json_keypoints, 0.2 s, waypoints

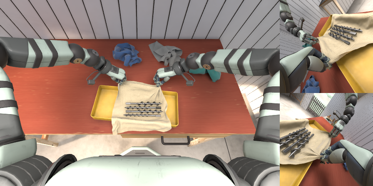R 480 -94 929, -16 24 -96, 13 97 22, 0, tips 10 33 105, 18 41 105, 2 42 105, -11 39 102. L 489 101 930, 8 -1 -100, 7 100 0, 0, tips 11 -34 104, 19 -40 105, 3 -42 106, -11 -38 102. Base. Head 0 62. Camera 121 0 1516, 47 0 -88, 0 -100 0
{"right": {"points": [498.2, -122.8, 1044.0, 478.3, -104.0, 926.8, 480.8, -84.6, 931.2], "thumb": [10.4, 33.4, 105.5], "index": [18.5, 40.8, 105.1], "middle": [1.9, 42.2, 105.4], "ring": [-10.8, 38.5, 102.3]}, "left": {"points": [479.8, 101.8, 1049.7, 490.2, 111.1, 930.1, 488.7, 91.2, 930.1], "thumb": [10.8, -34.1, 104.2], "index": [18.5, -40.5, 105.0], "middle": [2.5, -42.2, 105.9], "ring": [-10.9, -38.4, 102.4]}, "base": [0.0, 0.0, 0.000], "head": [0.001, 1.082]}

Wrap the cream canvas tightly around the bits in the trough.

{"right": {"points": [487.2, -121.7, 1050.1, 471.0, -104.4, 932.1, 473.0, -84.6, 936.4], "thumb": [19.0, 77.3, 77.2], "index": [13.7, 15.9, 90.4], "middle": [4.8, 30.5, 98.5], "ring": [-10.8, 38.4, 102.3]}, "left": {"points": [468.0, 101.7, 1059.1, 479.2, 111.4, 939.5, 477.9, 90.9, 939.5], "thumb": [19.1, -72.7, 78.6], "index": [13.4, -15.8, 90.1], "middle": [4.2, -28.4, 97.4], "ring": [-10.9, -38.4, 102.3]}, "base": [0.0, -0.1, 0.000], "head": [0.004, 1.080]}
